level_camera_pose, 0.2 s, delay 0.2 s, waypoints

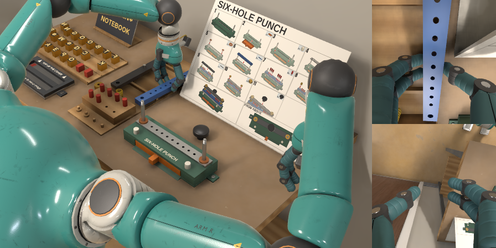R 230 696 665, 0 100 0, -86 0 51, 40, tips 0 -29 146, 12 28 146, -12 28 146. L -43 879 1250, 0 100 0, 68 0 -73, 21, tips 0 18 145, 12 -20 146, -12 -20 147. Base. Camera 909, 0 64 77, 100 -1 0
R557674416500600500414500551040t500500500i500500500m500500500 L489720562500600500568500427021t500500500i500500500m500500500 B500500500

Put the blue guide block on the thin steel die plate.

L488714562500600500568500427007t500468482i500526489m500528488
